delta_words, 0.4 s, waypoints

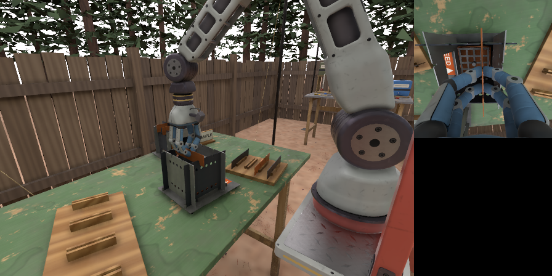R -71 249 616, 1 100 0, -74 0 -68, 0, tips 19 -6 145, 18 5 146, -18 5 146, -18 -6 146. Camera 414, -1 32 95, 100 2 0

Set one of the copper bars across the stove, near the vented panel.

R down 4 tipaway 0t500503498i500495498m500495498r500505498
